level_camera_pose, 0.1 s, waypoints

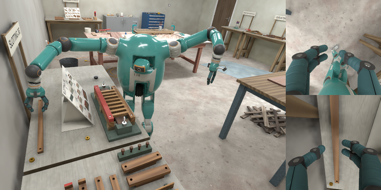R -566 627 824, -10 99 -5, 89 11 45, 38, tips 0 -28 145, 12 27 147, -12 27 146. L 521 509 1119, 0 100 0, -57 0 -82, 25, tips 0 22 146, 12 -21 147, -12 -21 146. Base. Camera 721, 4 51 86, 100 -8 0
R358657456490599495589511545038t500500500i500500500m500500500 L630627530500600500443500418025t500500500i500500500m500500500 B500500500

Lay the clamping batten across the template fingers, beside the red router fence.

R358663456489599495589512544038 Lt500499499
